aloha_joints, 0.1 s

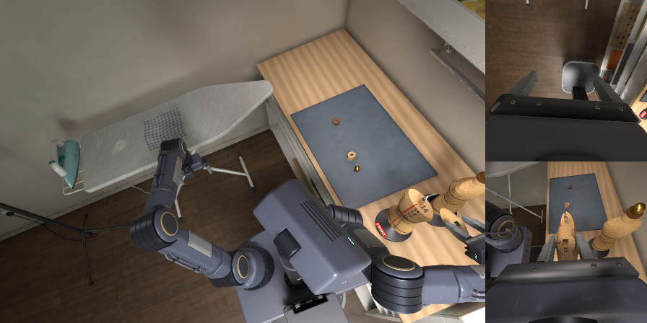R joints 29 -43 -76 88 12 101 71, -73 -471 405, 77 1 -64, 1 -100 -1, 40. L joints -16 17 -10 96 -18 70 13, 442 221 301, 0 0 -100, 0 -100 0, 110. Torso joints 525. Base. Camera -107 17 1260, 48 1 -87, -32 -93 -19
[-0.273, 0.298, -0.170, 1.675, -0.317, 1.230, 0.225, 1.00, 0.505, -0.746, -1.319, 1.529, 0.206, 1.760, 1.245, 0.36, 0.525, 0.000, 0.000, 0.000]

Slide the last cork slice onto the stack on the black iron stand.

[-0.273, 0.298, -0.170, 1.674, -0.317, 1.230, 0.225, 1.00, 0.524, -0.736, -1.297, 1.557, 0.218, 1.740, 1.247, 0.34, 0.525, 0.000, 0.000, 0.000]
